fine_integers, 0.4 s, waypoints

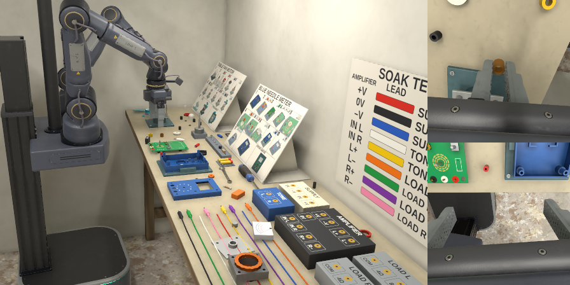R 321 -300 168, 0 0 -100, 0 -100 0, 110. L 429 64 76, 0 0 -100, -100 0 0, 15. Base. Camera -88 -1841 646, 36 87 -34, 93 -38 3
32073,-30025,16836,-31404,16,31,11000,42910,6414,7605,-22187,22196,46,1469,0,0,0

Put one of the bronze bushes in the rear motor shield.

32094,-30030,16830,-31410,16,14,11000,43651,8792,16264,-22975,21372,36,4,-1,0,0
